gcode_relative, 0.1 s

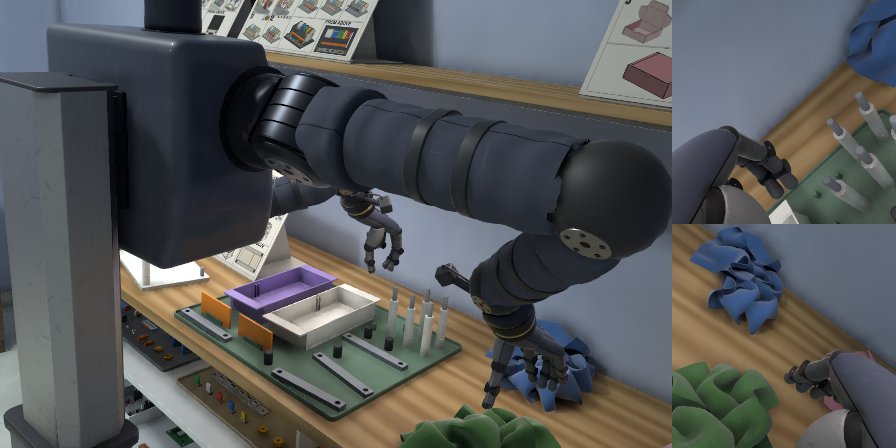R 359 -403 152, 0 0 -100, 98 -19 0, 96, tips 15 -12 123, 21 106 124, 4 106 125, -13 107 122, -28 104 102. L 564 -4 167, 0 1 -100, -98 22 0, 30, tips 15 -24 124, 23 -69 125, 7 -69 125, -10 -40 66, -21 -39 60. Base. Camera -450 -694 653, 74 60 -31, 65 -76 8

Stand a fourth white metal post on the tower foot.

T2 G91 G1 X4.9 Y-10.8 Z-7.5 A-0.3 B0.2 C-1.1 S29.5
